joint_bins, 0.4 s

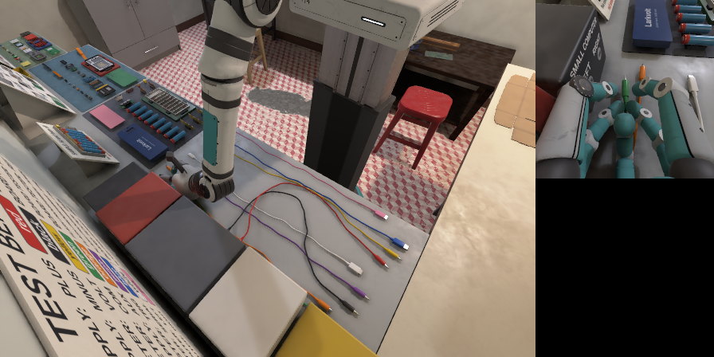R joints -4 92 71 93 -56 124, 612 -170 25, 18 -82 -54, -67 30 -68, 23, tips 0 -29 146, 28 -9 147, 6 7 147, 12 -17 93, -8 -2 146. Torso joints 940. Base. Camera 717 393 669, -40 -44 -80, -72 70 -3

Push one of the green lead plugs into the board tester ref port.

128 134 121 129 128 127 34 128 128 128 128 128 128 128 128 128 128 128 128 128 128 128 128 128 128 128
